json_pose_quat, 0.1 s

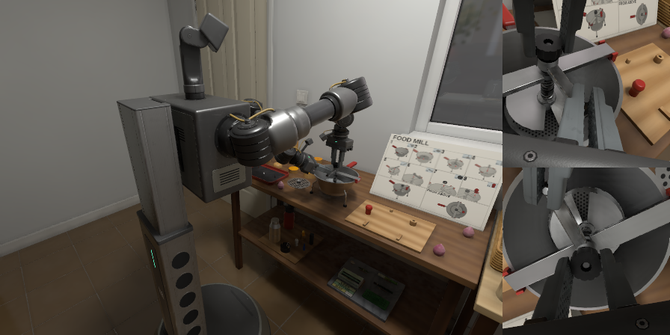R 628 -164 168, 0 0 -100, 14 99 0, 28. L 555 -169 155, 73 -54 -42, -59 -80 0, 6. Base. Camera -323 -751 623, 56 72 -41, 78 -63 -2
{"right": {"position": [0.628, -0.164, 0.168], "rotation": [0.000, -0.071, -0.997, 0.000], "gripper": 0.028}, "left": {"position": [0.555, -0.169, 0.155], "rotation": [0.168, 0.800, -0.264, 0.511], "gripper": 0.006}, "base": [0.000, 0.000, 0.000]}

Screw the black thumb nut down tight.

{"right": {"rotation": [0.000, -0.064, -0.998, 0.000], "gripper": 0.017}, "left": {"rotation": [0.169, 0.801, -0.264, 0.510], "gripper": 0.000}}
